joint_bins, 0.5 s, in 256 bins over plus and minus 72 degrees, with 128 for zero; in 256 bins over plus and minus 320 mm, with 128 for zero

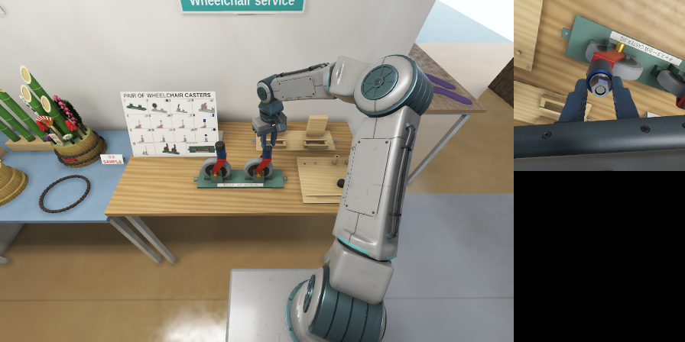R joints 22 47 50 92 -40 60 14, 602 107 217, 0 0 -100, -45 89 0, 29. Torso joints 601. Base. Head 0 51. Camera -1 150 799, 63 0 -78, 0 -100 0

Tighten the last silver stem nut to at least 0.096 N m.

137 140 148 127 110 139 33 67 128 128 128 128 128 128
